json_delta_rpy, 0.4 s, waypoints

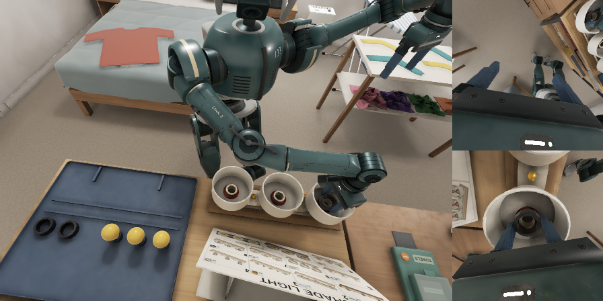R 539 67 100, 0 -1 -100, -97 25 0, 51. L 351 332 401, 0 0 -100, 0 -100 0, 110. Base. Camera 609 -397 736, -50 31 -81, 45 89 7

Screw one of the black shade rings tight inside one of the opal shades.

{"right": {"position": {"x": 0.2, "y": -0.6, "z": -0.5}, "rotation": {"roll": -0.2, "pitch": -0.9, "yaw": 0.3}, "grip": 0.60}, "left": {"position": {"x": 0.1, "y": -1.0, "z": 0.4}}, "base": {"forward": 0.1, "left": 0.3, "turn_left": 0.0}}
